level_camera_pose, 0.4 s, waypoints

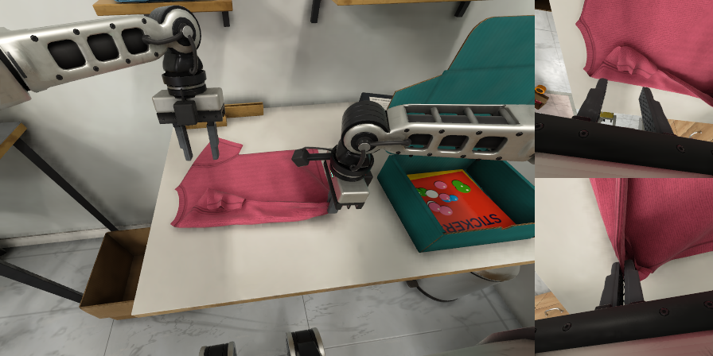R 141 418 271, 0 100 0, -4 0 100, 4. L -133 323 337, 3 97 -26, 100 -2 4, 44. Base. Head -8 50. Camera 1245, 0 77 64, 100 0 0
R535605318500600500496500600004 L467581334503597474600498504044 B500500500 E500500

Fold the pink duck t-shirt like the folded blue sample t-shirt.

R535605318500600498499502600002
